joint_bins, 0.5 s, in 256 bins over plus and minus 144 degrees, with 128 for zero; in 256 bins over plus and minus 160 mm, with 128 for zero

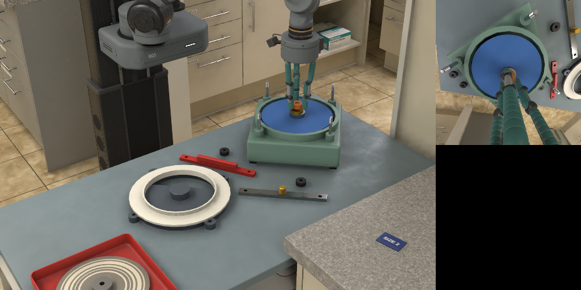R joints 16 -58 41 90 -16 58 -33, 515 232 135, -1 -1 -100, 87 -50 0, 29. Torso joints 805. Base. Camera 1741 -799 993, -72 45 -53, 55 84 -3

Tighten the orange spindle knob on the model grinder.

126 130 127 130 128 127 185 47 128 128 128 128
